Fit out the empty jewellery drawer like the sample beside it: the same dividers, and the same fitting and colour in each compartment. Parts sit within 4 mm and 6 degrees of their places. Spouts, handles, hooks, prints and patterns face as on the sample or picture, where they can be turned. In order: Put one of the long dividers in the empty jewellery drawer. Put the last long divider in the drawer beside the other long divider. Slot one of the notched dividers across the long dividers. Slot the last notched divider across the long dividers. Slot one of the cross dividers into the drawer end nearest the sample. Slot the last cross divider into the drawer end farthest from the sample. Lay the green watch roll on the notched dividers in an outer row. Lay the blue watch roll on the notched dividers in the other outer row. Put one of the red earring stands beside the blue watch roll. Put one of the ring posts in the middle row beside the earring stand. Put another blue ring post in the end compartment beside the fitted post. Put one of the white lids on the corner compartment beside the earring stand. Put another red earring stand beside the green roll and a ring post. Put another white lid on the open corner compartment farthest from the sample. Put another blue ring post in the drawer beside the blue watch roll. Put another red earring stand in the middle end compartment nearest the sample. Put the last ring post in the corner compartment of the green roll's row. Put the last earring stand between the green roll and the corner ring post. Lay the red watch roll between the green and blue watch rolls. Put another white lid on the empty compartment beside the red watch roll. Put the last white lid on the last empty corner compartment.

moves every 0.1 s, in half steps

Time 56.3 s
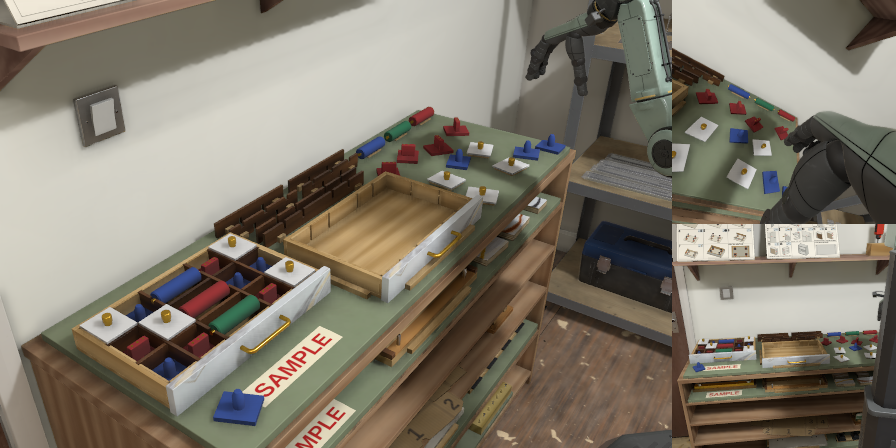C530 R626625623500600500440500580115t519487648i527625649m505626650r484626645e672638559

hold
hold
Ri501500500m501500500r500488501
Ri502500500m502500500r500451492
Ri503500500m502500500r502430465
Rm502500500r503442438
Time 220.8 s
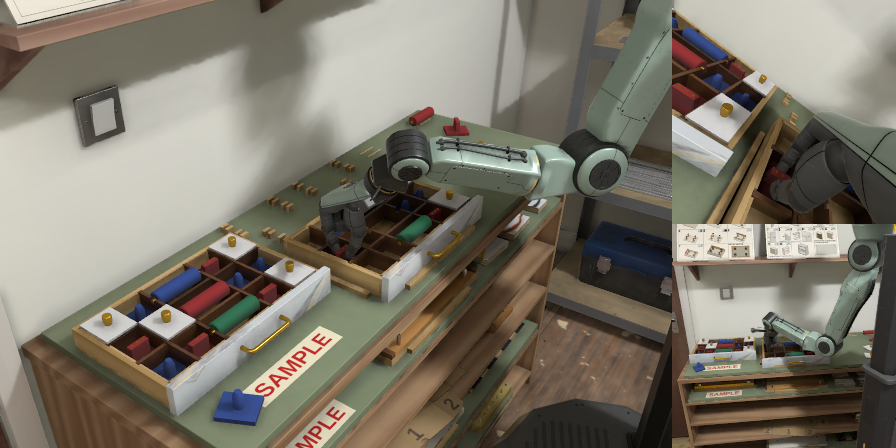C530 R504674527499600501424499564005t519538649i522570650m508554575r486552568e615629525

Ri499504500m500500502r500498504
R500496500t501500500m500499508r500499506
R500482500t500497500i499505500m500499506r500499506
R499466496500496500500t500494500i499507500m499499509r501499506
R491452481500490500500t500495500r501498505
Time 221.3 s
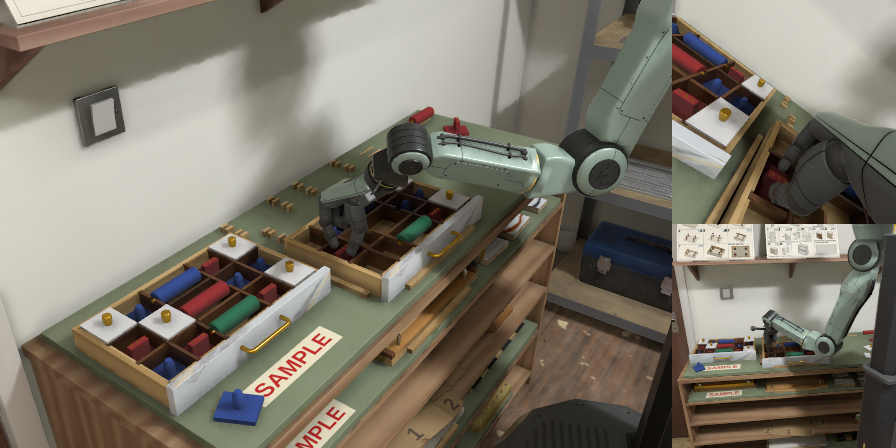C530 R504671527499600501423499563012t519534649i521577650m508552583r486550575e614629525

R483448463500482500500m500500506r501498505
R473458441500474500500r500499503
R468476425500470498500
R464488420500468500500
R467498422500470500500
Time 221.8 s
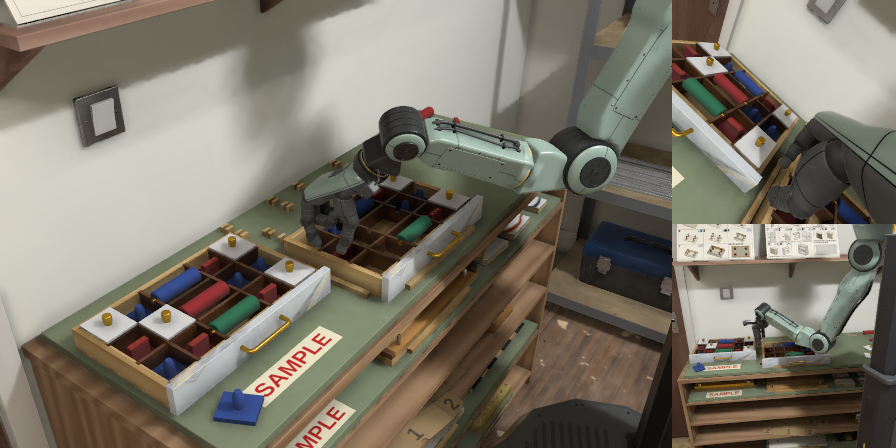C530 R497661510499600501410499543016t519531649i520580650m508552589r487548580e607626521

R469500423500472500500
R471500431498476500500
R477500446498484500500
R483500463498490500500
R491500481
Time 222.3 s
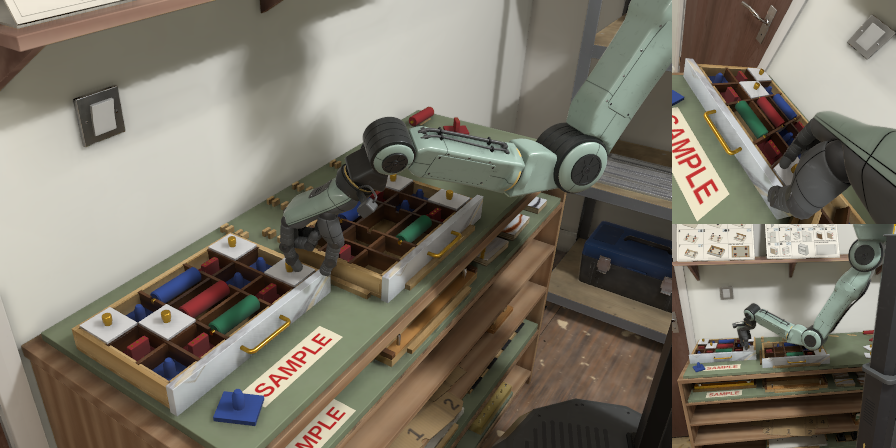C530 R490661493499600501403499525016t519531649i520580650m508552589r487548580e601622516

hold
hold
hold
hold
hold
R500498500
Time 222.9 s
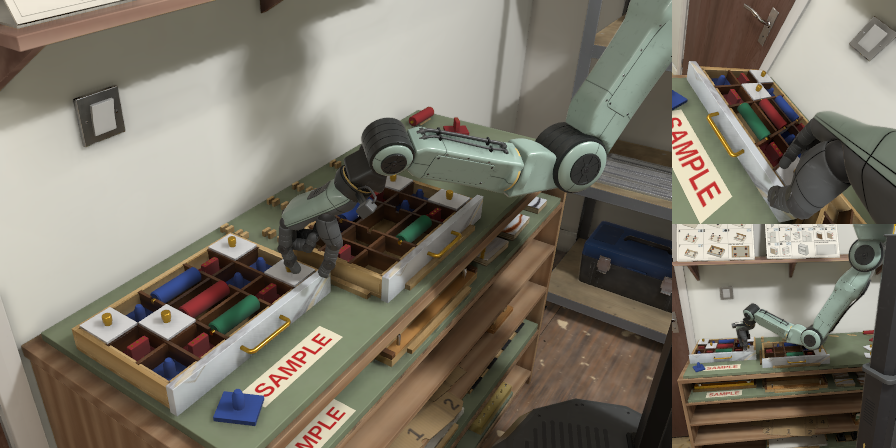C530 R489661492499600500403499525016t519531649i520580650m508552589r487548580e601622516

hold
Re498510499
Re496518499
Re493524498
Re493526498
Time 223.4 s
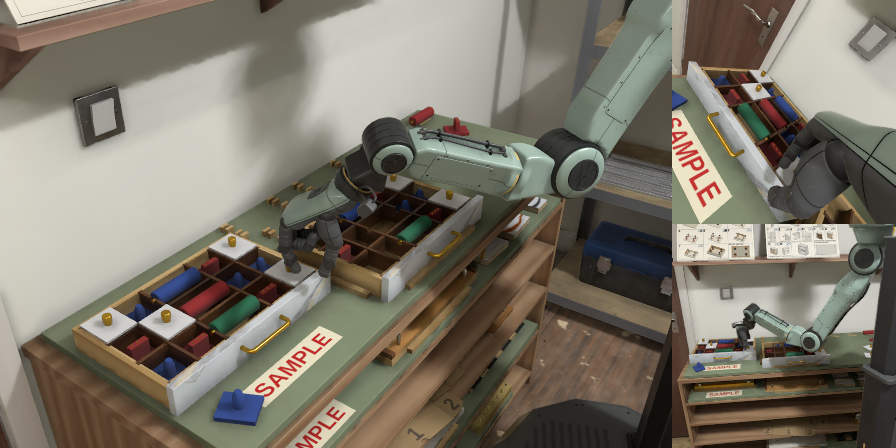C530 R489661492499600500403499525016t519531649i520580650m508552589r487548580e600625515

Re491528498
Re489530496
Re489532496
Re487532497
Re486532495
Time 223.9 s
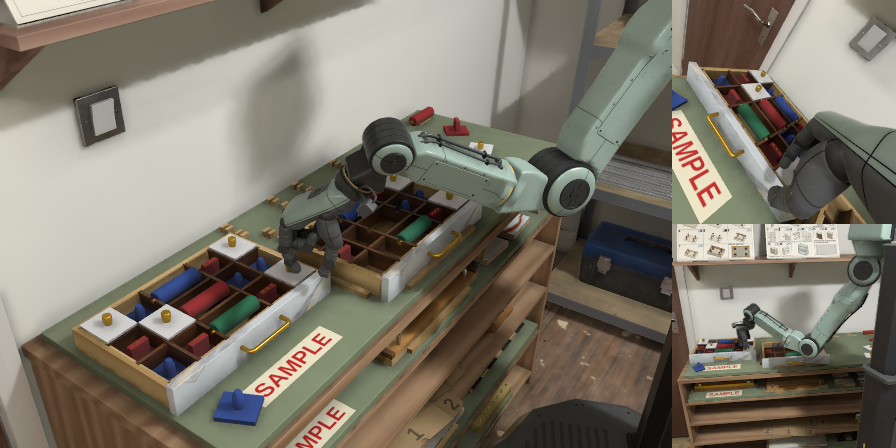C530 R489661492499600500403499525016t519531649i520580650m508552589r487548580e597634515

Re486532495
Re485530495
Re485530495
Re485530495
Re485528495
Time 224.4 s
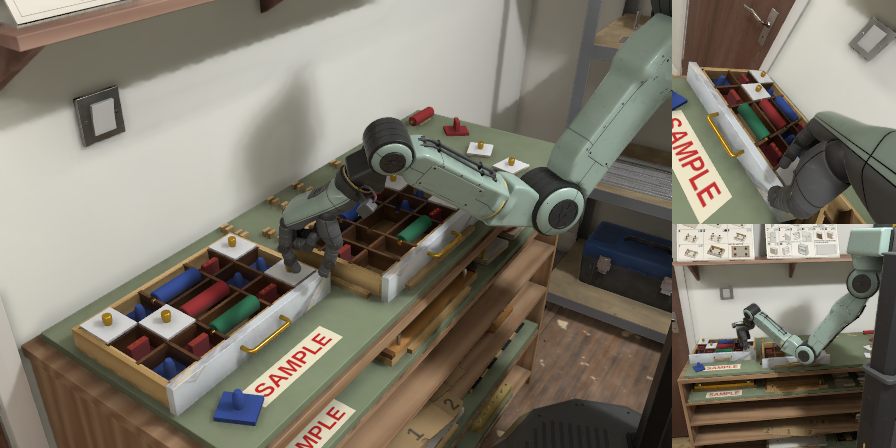C530 R490661492499600500403499525016t519531649i520580650m508552589r487548580e594643513

Re486524495
R500500500e489520496
Re491516496
Re491514498
hold
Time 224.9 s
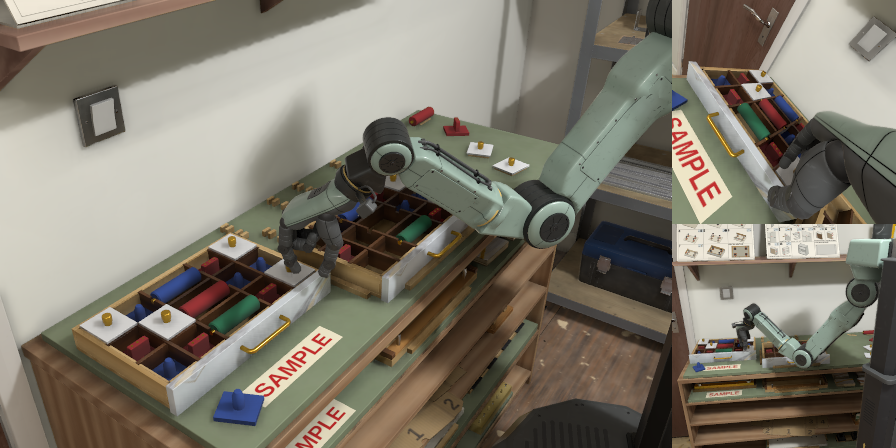C530 R490661492499600500403499525016t519531649i520580650m508552589r487548580e591648512

hold
hold
hold
R492502483500496500500
R483502465500490500500
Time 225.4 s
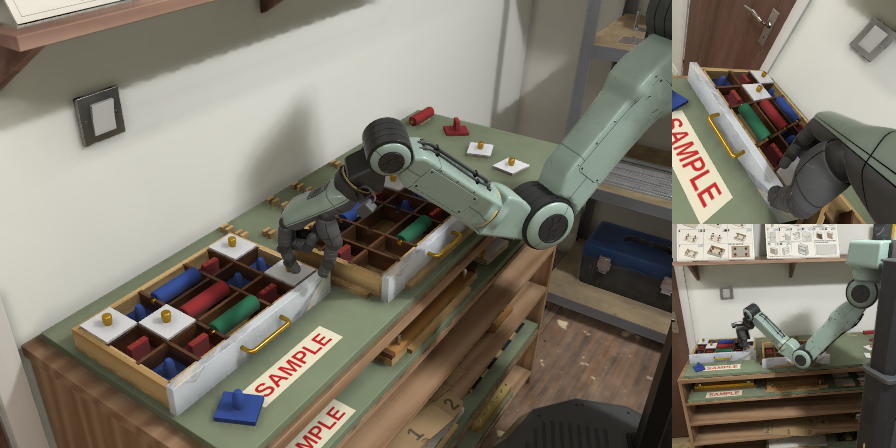C530 R489661491499600500403499523016t519531649i520580650m508552589r487548580e590648512

R476502444500484500500
R470500427500478500500
R466500420500472500500
R464500418500468500500
R466500420498466500500
